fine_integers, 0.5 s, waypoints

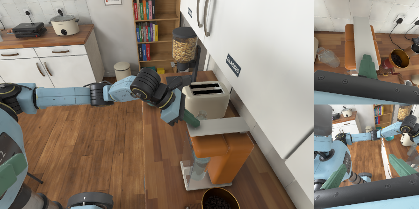R 298 -163 605, -10 86 -51, 99 12 1, 110. L 672 80 376, 72 -20 -66, -27 -96 1, 0. Camera 527 -273 799, 5 73 -68, 100 -9 -2
29800,-16272,60510,-14764,-16720,-8521,11000,67176,8006,37596,27377,-3687,12356,0

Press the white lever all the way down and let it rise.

29811,-16245,60516,-14764,-16723,-8519,11000,60405,9098,41460,27445,-3689,12180,6194
